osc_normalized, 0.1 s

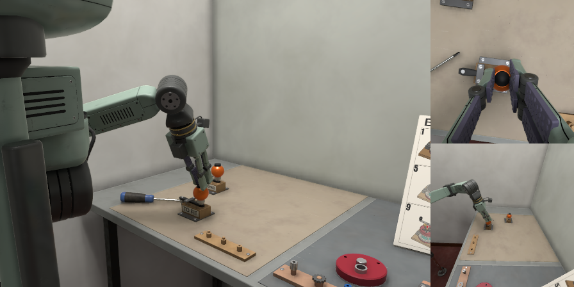R 672 25 103, 40 -3 -91, -7 -100 0, 19. Camera -93 -492 409, 83 51 -22, 52 -85 0

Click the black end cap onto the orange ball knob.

[0.000, 0.000, 0.000, 0.000, 0.000, 0.000, 0.43]
